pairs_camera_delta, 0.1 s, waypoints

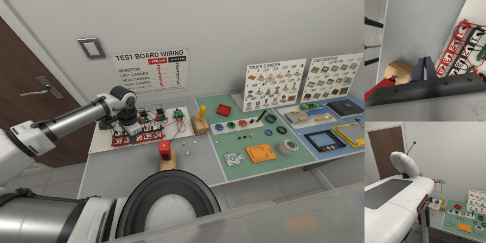R -223 86 566, -12 74 66, -71 -53 47, 8. Base. Head -11 52. Camera 654, 0 -61 -79

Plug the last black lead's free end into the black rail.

position x=+14 y=-31 z=+25 rotation rx=+10.2 ry=+2.3 rz=-10.1 grip=-8 | base forward=+0 left=+0 turn_left=+0.0 | head pan=+0.8 tilt=-0.3
